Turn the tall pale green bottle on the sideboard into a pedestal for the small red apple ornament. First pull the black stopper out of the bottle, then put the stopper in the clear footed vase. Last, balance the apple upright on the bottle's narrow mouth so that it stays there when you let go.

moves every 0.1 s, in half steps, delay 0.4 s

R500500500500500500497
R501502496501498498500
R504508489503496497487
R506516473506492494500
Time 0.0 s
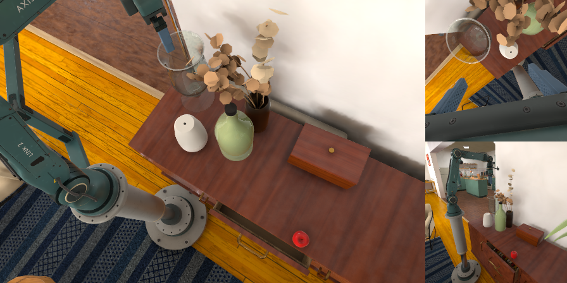C568 R452621366500600500550500413110

R512526455511486491486
R518536436513482485500
R522544421514478481486
R527548414515478478500
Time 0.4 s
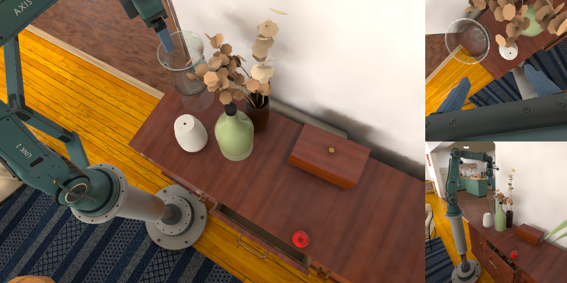C568 R453622364502600502552501415097

R529550413518478476491
R530548415520480475500
R531548420522482475496
R531544432524486478500
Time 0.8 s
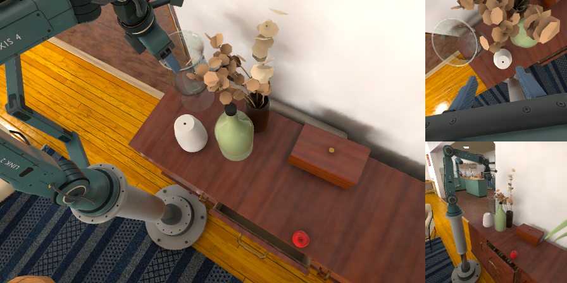C568 R457631349513598514564502424069

R532538443526488483500
R532532458529488486500
R531532468531488487500
R530530476531488487500
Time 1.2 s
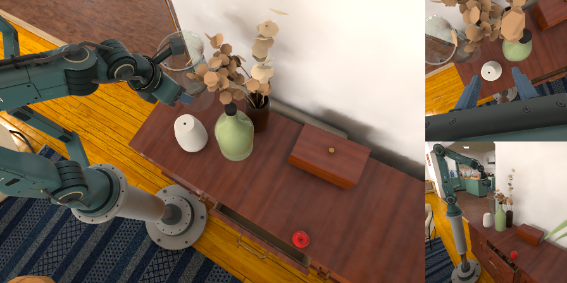C568 R464641332526591532574502433056

R534532483530486484500
R536534490529486482500
R537538495527488479500
R537540495527488479500
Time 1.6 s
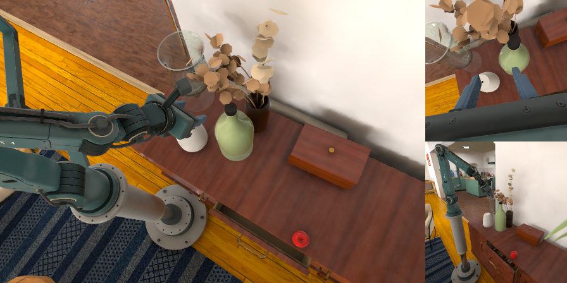C568 R470648325531579553580508441056

R538542499526486477500
R537542503524486478500
R532538506519488481500
R525530506514490483500
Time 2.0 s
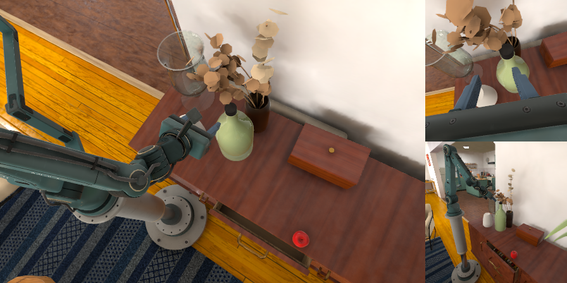C568 R478655323535561571587508451056

R516520503509494490500
R508510502506496495500
hold
R500500500
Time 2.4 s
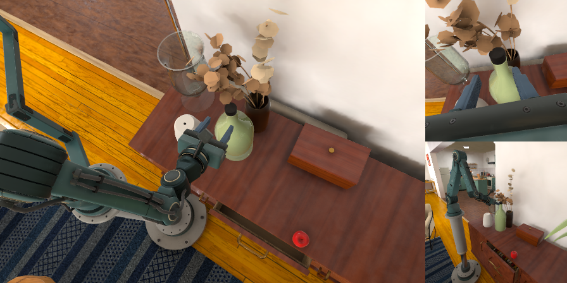C568 R484663324536545582591501459056

hold
hold
R504504508
R507510517
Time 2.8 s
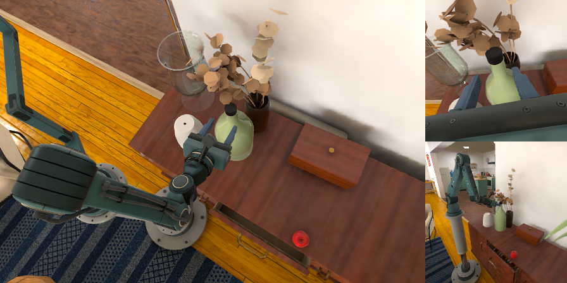C568 R485664324535542583592500461056

R513518531
R519524541
R523528549
R523528547
R516520536
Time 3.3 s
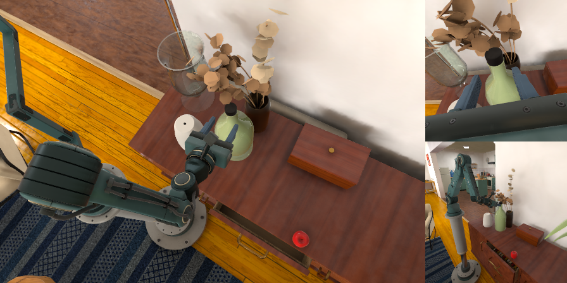C568 R487666328535542583592500461056

R510512522
R505506510
hold
hold
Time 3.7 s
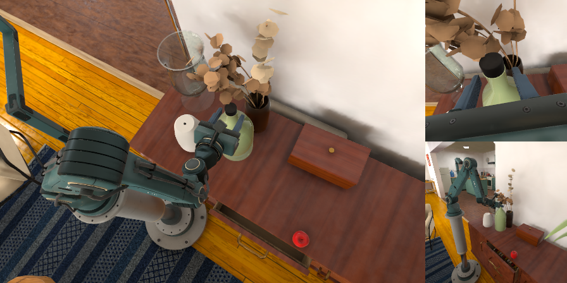C568 R491672337535542583592500461056

R500498500500500500460
R500498500500500500460
R500500500500500500460
hold
R500500500500500500460
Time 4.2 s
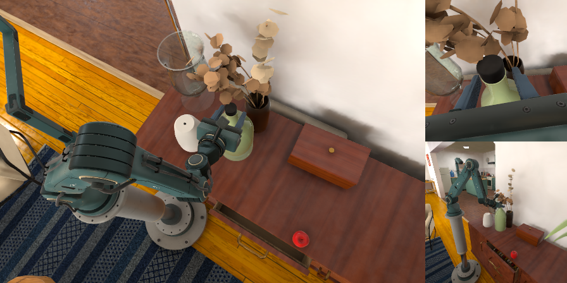C568 R492672338535542583592500461056

R500500500500500500465
hold
hold
hold
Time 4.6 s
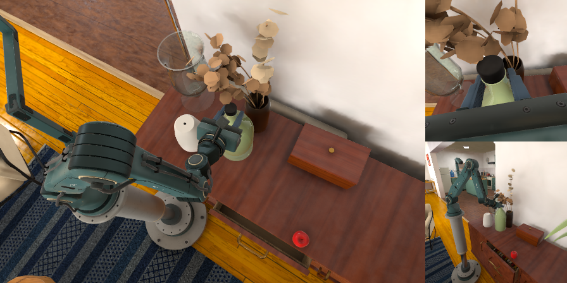C568 R492672338535542583592500461035

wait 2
R501494498
R502488494
R505484483
R511486472501500498500
R513492464
R512494462
R511500464
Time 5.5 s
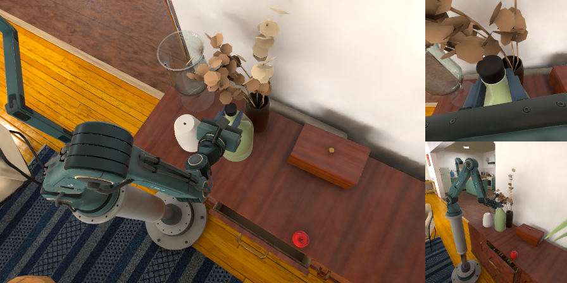C568 R492671337535543583592501461035

R508504473
R505508485
R502510494
hold
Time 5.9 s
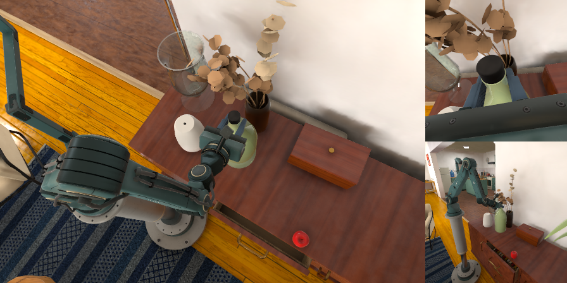C568 R495670329535543583592500461035

hold
hold
R500502500500500500515
hold
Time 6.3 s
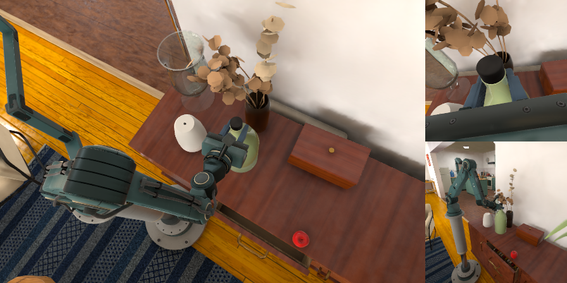C568 R496672327535542583592500461035

hold
hold
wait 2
R500498500503500499500
R500492500505500497500
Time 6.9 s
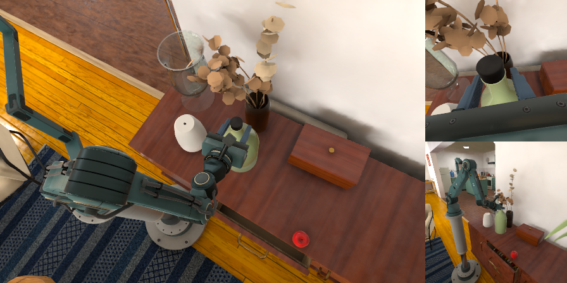C568 R496673327535542583592500461050

R502484501510502495500
R502474501517502493500
R500466500524500491500
R500462500526500489500
R500468500522500490500
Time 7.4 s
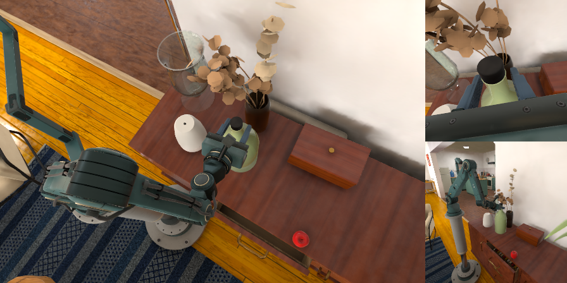C568 R496671328536539585592500461050

R500478500515498492500
R499488502509498497500
R500494500
R500498500
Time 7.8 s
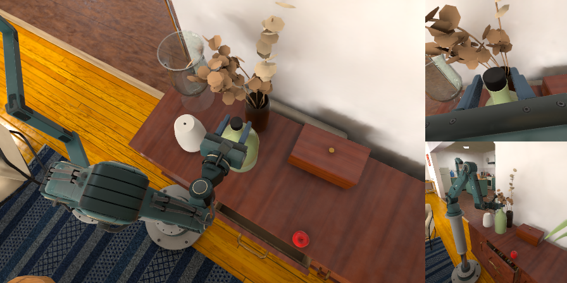C568 R496664327539522590592500460050

hold
hold
R500500500500500500484
hold
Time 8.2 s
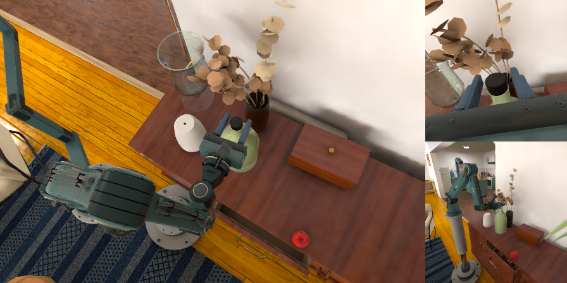C568 R496662328538517591592500461050

hold
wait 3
R500502500
R498506499
R496510499
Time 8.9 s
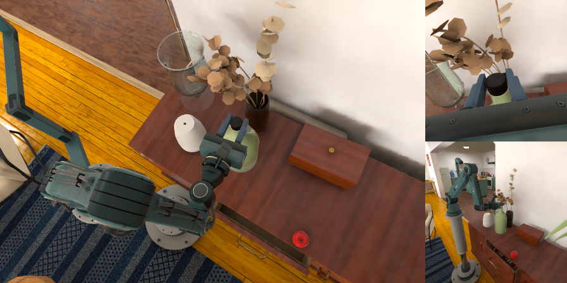C568 R496662328538517591592500461034

R498512499
R498510499
R500510500
R500510500497500501466
hold
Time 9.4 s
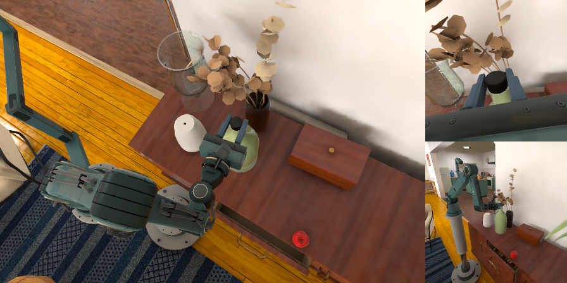C568 R495663327538517591592500461035

hold
hold
hold
hold
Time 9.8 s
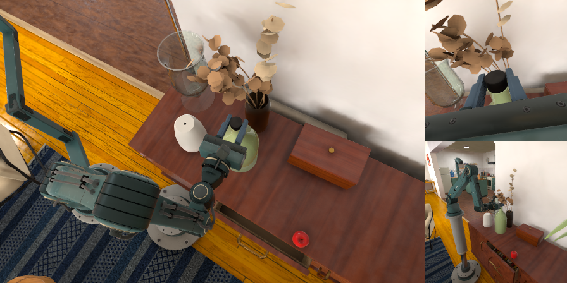C568 R496663327539516591592500461035

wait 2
R499512502490500505500
R499512502483500507500
R499512502478500510500
R500510500481500509500
R500504500490500505500
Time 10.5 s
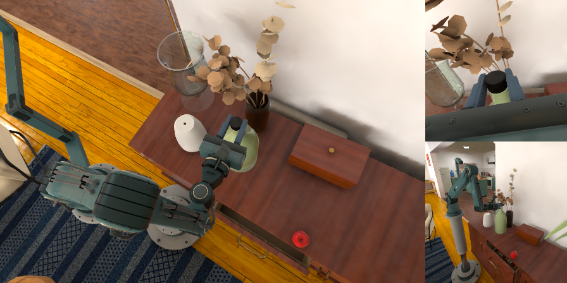C568 R496663327538516591592500461032

R498498499502500501500
R499492497508500496500
R501488498509500497500
R500484500507500498500
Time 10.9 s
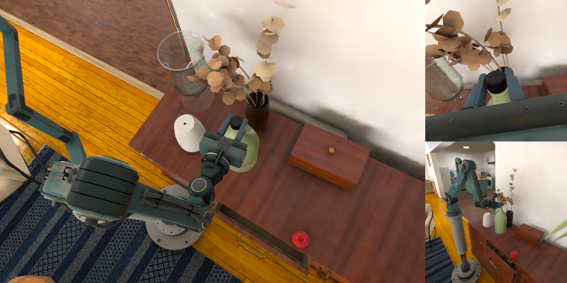C568 R496663328537528588592500461032

R499482502
R499486502
R500494500
hold
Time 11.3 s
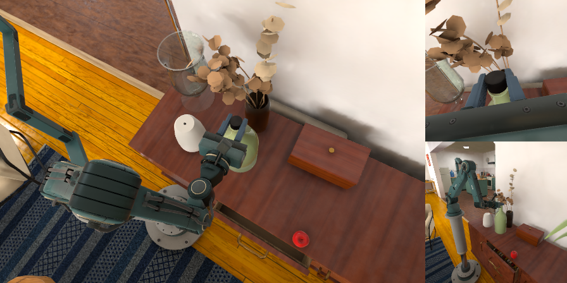C568 R495661327538523590592500461032

hold
hold
R498492493497500501500
R492482485492502504500
R488464479487504507500
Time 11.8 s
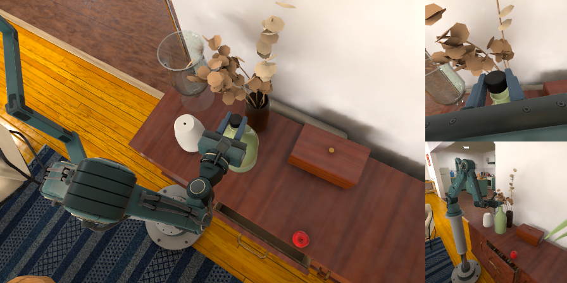C568 R495659327538523590592500461032

R483444480482506509500
R483426493482510511500
R483416507483512514500
R484412518483514514500
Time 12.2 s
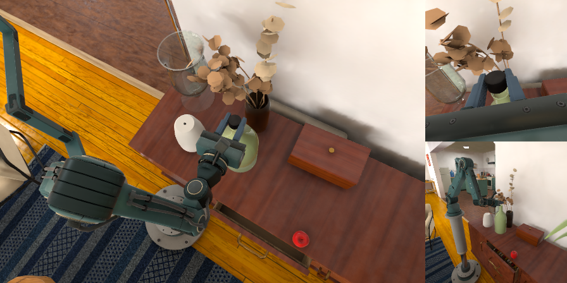C568 R494656325538528588592501460032

R482408524483516514500
R475412534480514517500
R464422549478508523500
R453444565477504526500
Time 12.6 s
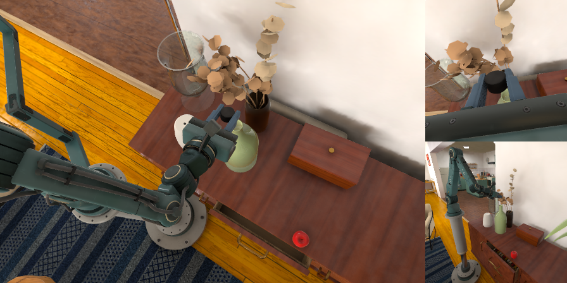C568 R491639325542543580588503452032

R447468578477500528500
R442490587476494530500
R441510590478490531500
R439526594477488528500
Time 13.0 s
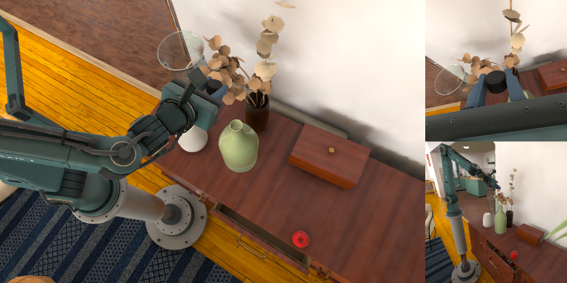C568 R483623335539560569584508446032

R441538595475488526500
R444546592472490523500
R451554585469492520500
R453562584466492517500
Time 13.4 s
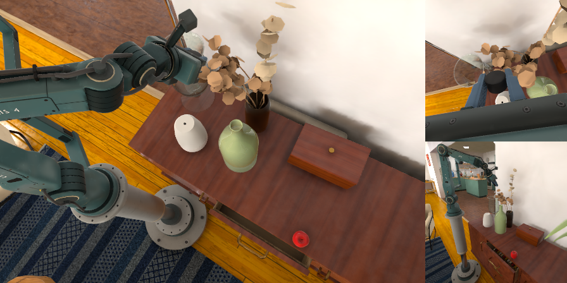C568 R471624354521578559584516448032

R459570579464494514500
R467574573464494510500
R472578569463494505500
R477578562464496501500
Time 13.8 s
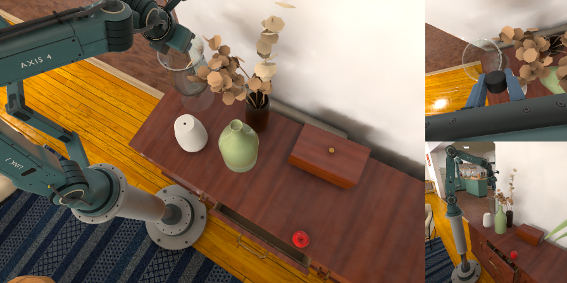C568 R460635372505592540585517449032

R482570551468496501500
R486558540475496501500
R492540527484498499500
R496522513492500500500
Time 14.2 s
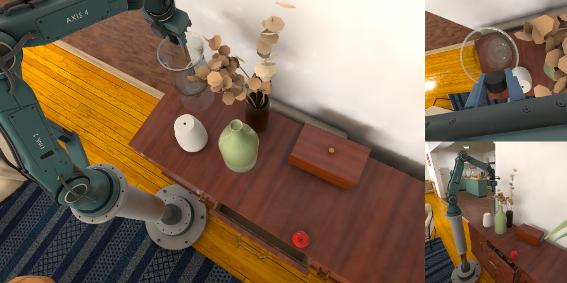C568 R455649385500599517586509449032

hold
hold
R502500501
hold
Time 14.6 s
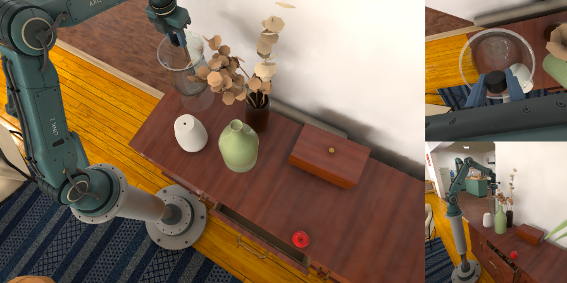C568 R452660393500600501587500450032

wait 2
R500508500
R500520500
R502538501
R502556501
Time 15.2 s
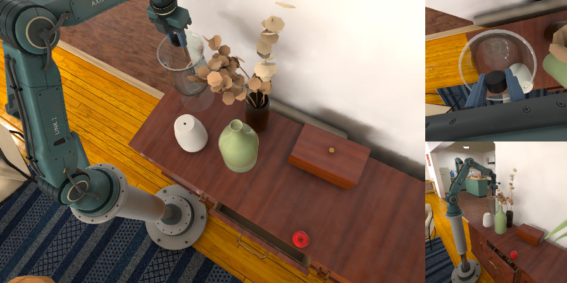C568 R452661393500600500587500450032

R502570501
R504576501
R504574501
R504564501
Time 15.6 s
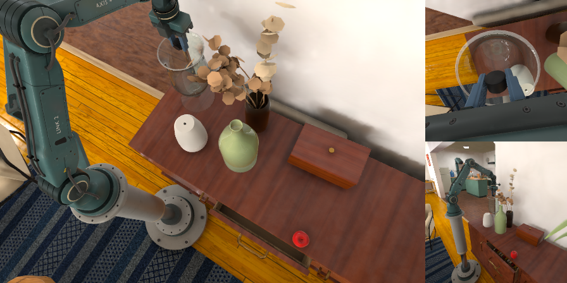C568 R452666393500600500587500450032

R502546501
R500528500
R500512500
hold
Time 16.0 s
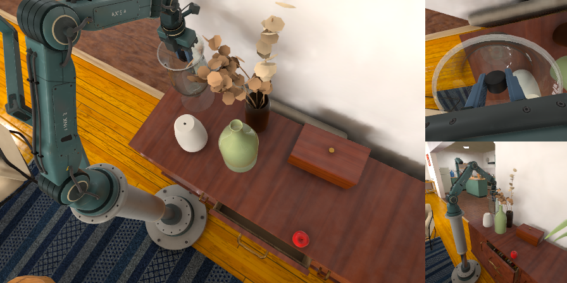C568 R453683393499600500587501450032

hold
R500500500498500499514
hold
hold
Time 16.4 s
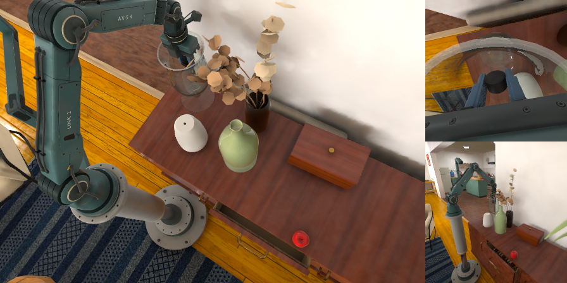C568 R453687393500600500587500450032

hold
hold
hold
R500488500
R500474500
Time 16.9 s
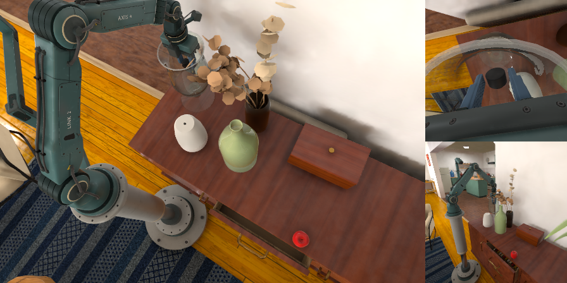C568 R453687393500600499587500450046

R499450502
R500430500
R500408500
R501396496503500499500
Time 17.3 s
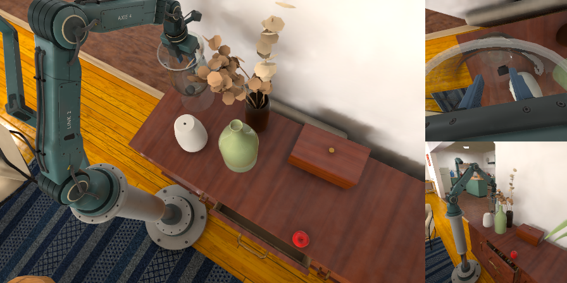C568 R453686393500600499587500450046

R503392484508504494500
R506396468514508490500
R508404452519512485500
R512412441525514480500
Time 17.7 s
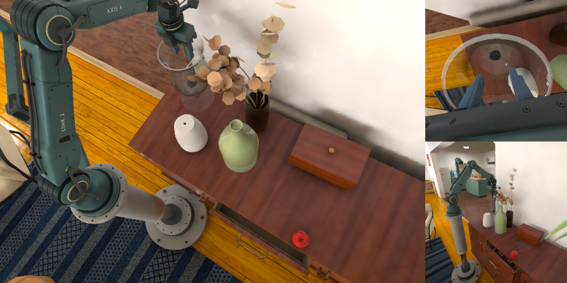C568 R453672393500600500587500450046

R514418435525514479500
R516422434525516479503
R522426429524520478500
R529432425522524477508
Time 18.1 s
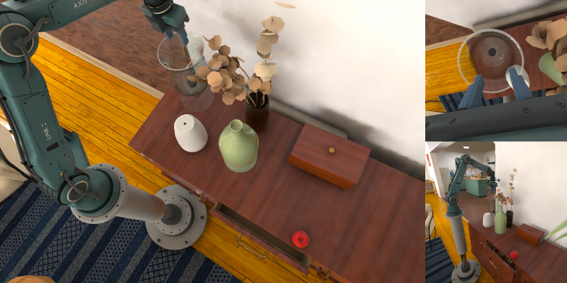C568 R454648386509599511583499444046

R539440420519526479500
R546448418518528483507
R556458415515530486500
R561466412512532487507
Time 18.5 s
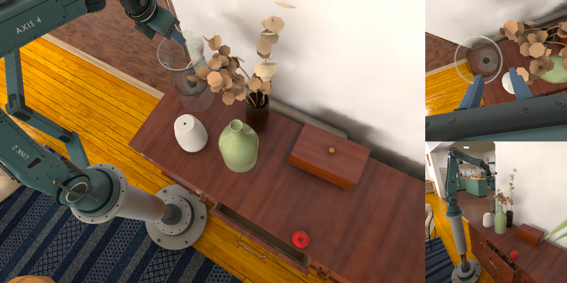C568 R458632372527593526575497434054

R568478408509536486500
R570490409508536488506
R570506409505534489500
R566522407505532489503
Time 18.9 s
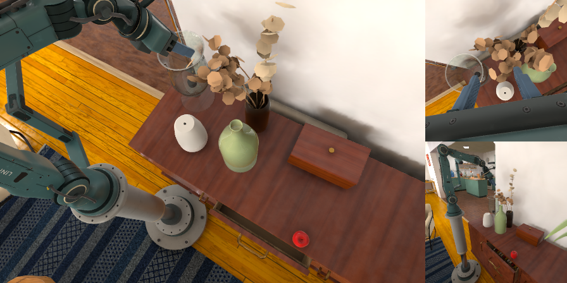C568 R469622354544585530559498420068

R559538410505530489500
R556552413503526490500
R551564417502524492500
R545572424502522492503
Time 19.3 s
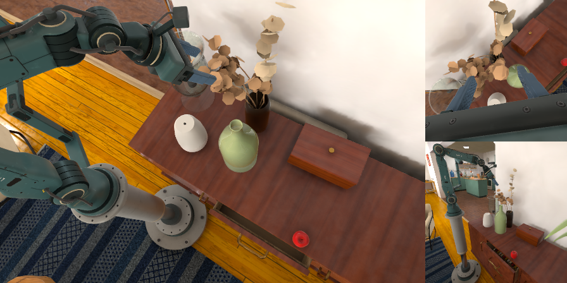C568 R483621335557579522537499407077

R541578427502520492500
R538580430500518494500
R536586432500516494500
R532588437500514494500
